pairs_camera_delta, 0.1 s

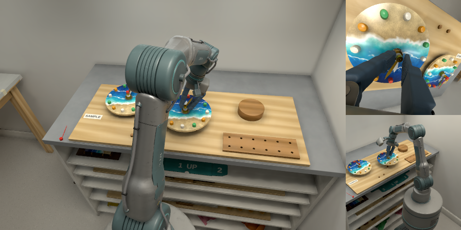R 44 -44 1010, -27 67 69, -95 -31 -6, 20. Base. Camera 789, -5 -71 -71

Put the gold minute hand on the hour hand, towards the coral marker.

position x=+0 y=+1 z=+0 rotation rx=+0.1 ry=+0.0 rz=+0.0
